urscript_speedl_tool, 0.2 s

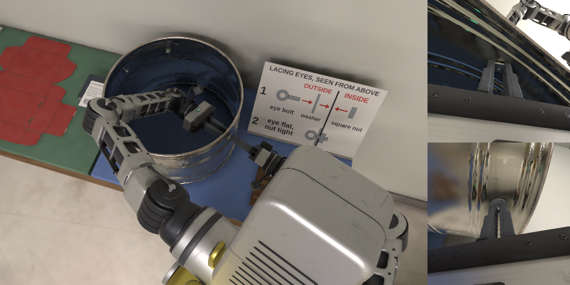R 70 911 419, -81 0 58, -22 -92 -32, 6. L 40 911 440, 82 0 -57, -53 -36 -76, 16. Base. Camera 1117, 1 91 41, 100 -1 0

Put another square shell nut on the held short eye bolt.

speedl(in_tool([0.000, 0.001, -0.007, 0.00, 0.00, 1.55]), a=5) # right
rq_move(255) # right
speedl(in_tool([0.000, 0.002, -0.002, -0.01, -0.01, 1.28]), a=5) # left
rq_move(254) # left
set_base([0.000, 0.000, 0.00])
